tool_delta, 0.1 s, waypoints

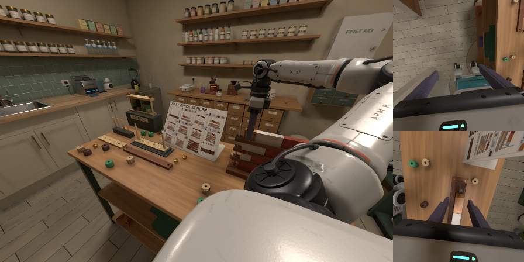R 239 289 507, 0 100 0, 46 0 89, 58. L -299 34 -33, 0 100 0, 45 0 89, 128. Base. Head -63 29. Camera 526, 0 48 88, 100 0 0

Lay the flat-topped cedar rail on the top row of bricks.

R500500481500500500500 L500500500 B500500500 E502500
